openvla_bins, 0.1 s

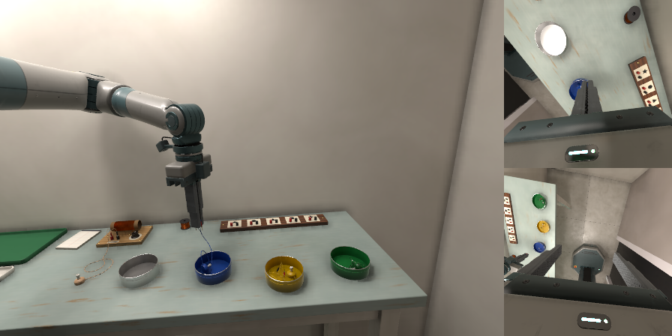R 86 -135 98, 5 96 26, 4 26 -96, 128. L -142 138 605, 5 96 26, 32 -26 91, 3. Camera 405, -6 -96 -27

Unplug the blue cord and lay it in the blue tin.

128 128 128 128 128 128 255 133 134 129 128 128 128 0
